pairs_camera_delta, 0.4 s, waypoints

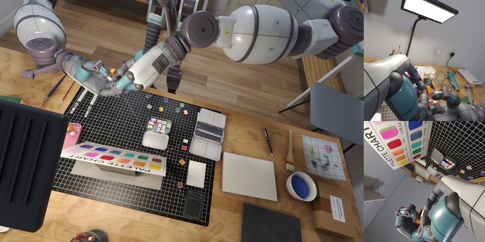R -190 -125 496, 83 -3 -56, 47 59 66, 2, tips 24 41 133, 27 74 135, 9 53 81. L -181 -118 489, -85 10 52, 20 -85 50, 2, tips 25 -42 133, 27 -72 135, 9 -56 79. Base. Camera 654, 17 -46 -87

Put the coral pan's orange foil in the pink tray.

R: position x=-8 y=-7 z=+11 rotation rx=+0.0 ry=-0.1 rz=-0.2 grip=-2 thumb thumb_x=+1 thumb_y=+6 thumb_z=-2 index index_x=+1 index_y=-6 index_z=-3 middle middle_x=+0 middle_y=+3 middle_z=-3 | L: position x=+1 y=+0 z=+0 grip=-2 thumb thumb_x=+1 thumb_y=-9 thumb_z=-4 index index_x=+2 index_y=+10 index_z=-5 middle middle_x=+0 middle_y=+1 middle_z=+1 | base forward=+0 left=+1 turn_left=+0.0
